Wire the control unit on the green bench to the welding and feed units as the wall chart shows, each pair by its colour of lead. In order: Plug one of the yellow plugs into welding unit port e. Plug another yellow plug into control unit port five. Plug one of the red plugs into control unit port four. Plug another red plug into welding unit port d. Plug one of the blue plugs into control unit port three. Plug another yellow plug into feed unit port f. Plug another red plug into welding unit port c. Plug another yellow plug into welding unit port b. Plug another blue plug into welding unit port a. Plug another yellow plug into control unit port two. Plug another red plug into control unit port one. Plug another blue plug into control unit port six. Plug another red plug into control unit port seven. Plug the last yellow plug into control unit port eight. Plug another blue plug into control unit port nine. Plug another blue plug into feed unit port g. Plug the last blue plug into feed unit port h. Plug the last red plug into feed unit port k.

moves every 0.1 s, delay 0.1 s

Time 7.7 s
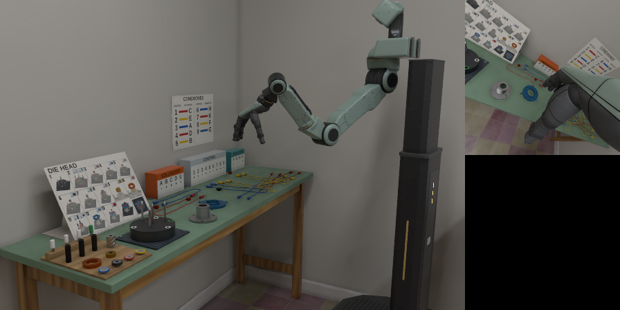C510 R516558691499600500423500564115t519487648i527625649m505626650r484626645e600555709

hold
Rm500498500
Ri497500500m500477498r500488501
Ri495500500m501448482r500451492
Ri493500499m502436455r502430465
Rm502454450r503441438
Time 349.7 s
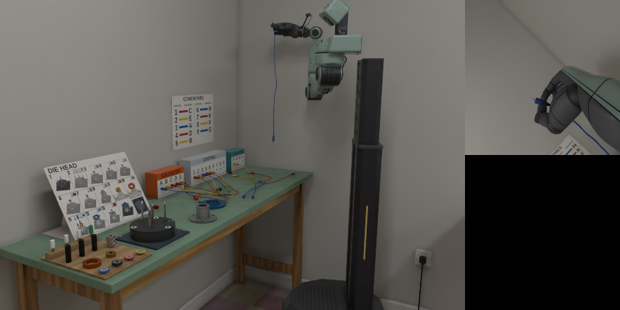C510 R558419901405500468468483593000t522542628i524568631m508554576r487552567e622514890

hold
R499501500
R497504503499501500500
R494509507498503500500
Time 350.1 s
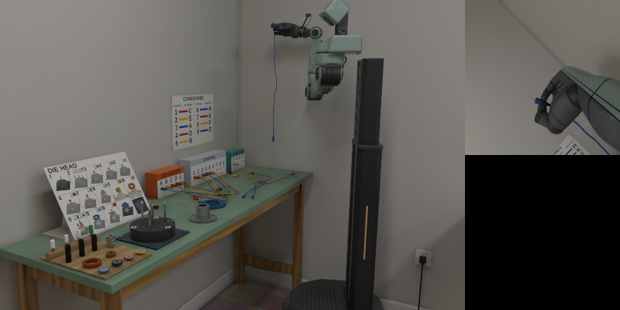C510 R557420901405500469469483594000t522542628i524568631m508554576r487552567e621515890

R491514511498505499500
R489518513497506499500
R487519515496506500500
R487520516496506500500
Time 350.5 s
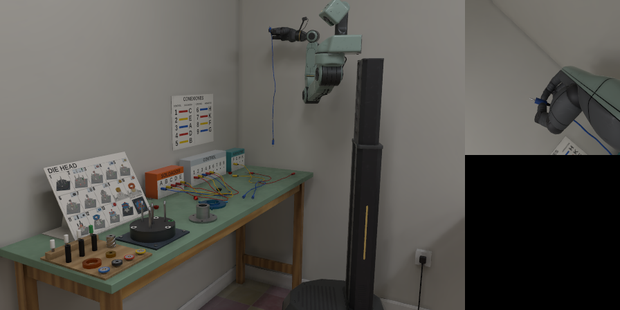C510 R553427908403499477477488596000t522542628i524568631m508554576r487552567e616522888

R487521515497506499500
R487521515497507499500
R487521516496507499500
R487520516496506499500
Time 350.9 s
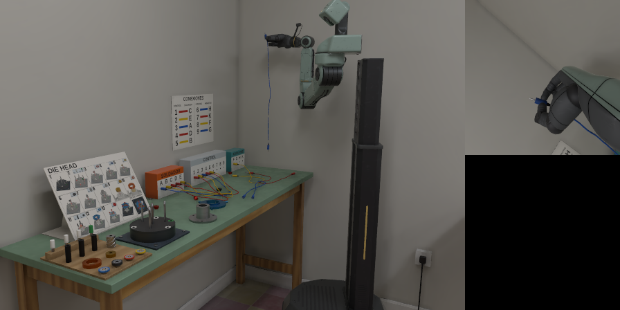C510 R547437915401499486486493599000t522542628i524568631m508554576r487552567e609529884

R487520515497506500500
R487521516497507500500
R487522515497506499500
R487522514497504499500
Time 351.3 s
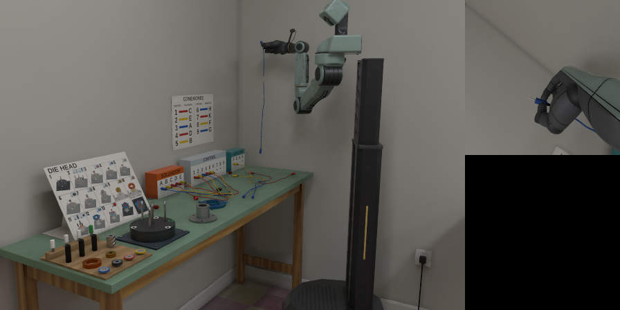C510 R541446923400500495495498600000t522542628i524568631m508554576r487552567e603536880

R488523514498503500500
R489524514
R490525513
R490525512
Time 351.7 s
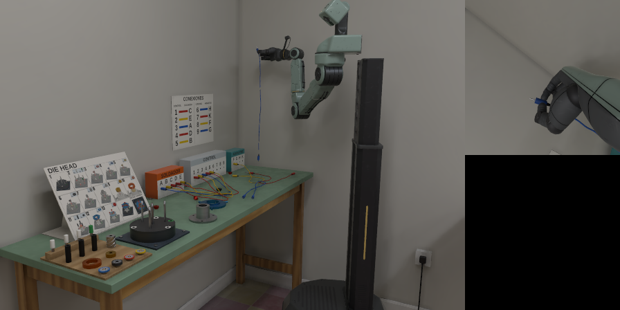C510 R536457929400500497497500600000t522542628i524568631m508554576r487552567e600544875

R490525512
R493526510
R501526504
R509526498
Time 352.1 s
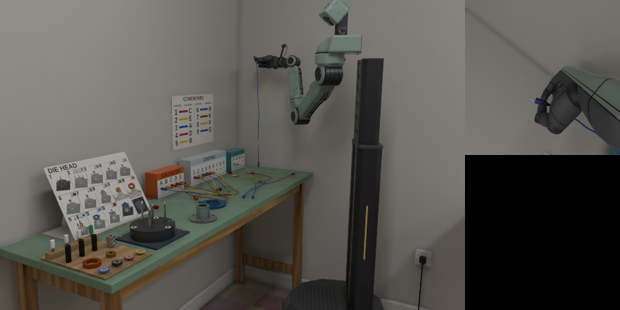C510 R533468933400500497497500600000t522542628i524568631m508554576r487552567e600551870

R515525493
R518523490
R519523489
R519525489
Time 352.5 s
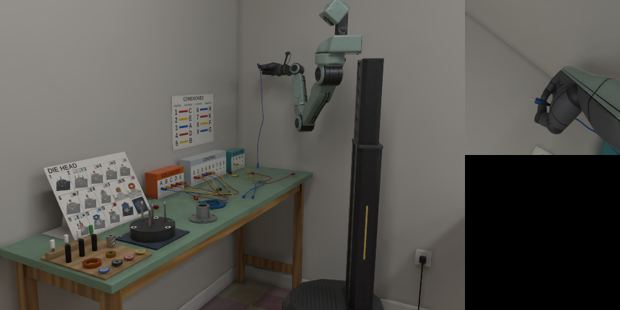C510 R541479929400499498498500600000t522542628i524568631m508554576r487552567e606561863

R518527487
R517529485
R514531482
R511534480
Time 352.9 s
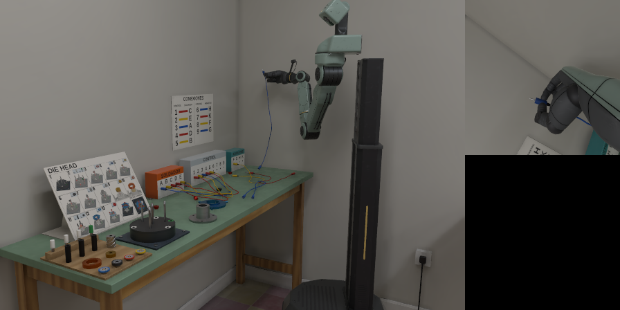C510 R548492923400500498498500600000t522542628i524568631m508554576r487552567e612572851

R510536479
R509536479
R504536478
R498536478
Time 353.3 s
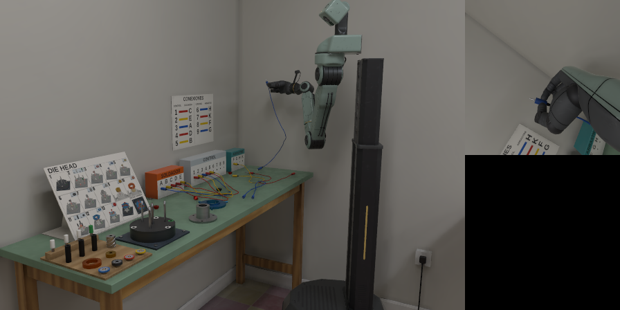C510 R552508913400500498498500600000t522542628i524568631m508554576r487552567e615582834

R490535477
R486532478
R490519486
R497506496
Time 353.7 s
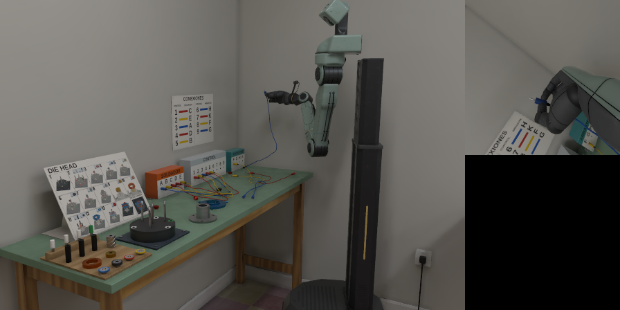C510 R548521905400500498498500600000t522542628i524568631m508554576r487552567e616588818

hold
hold
hold
hold
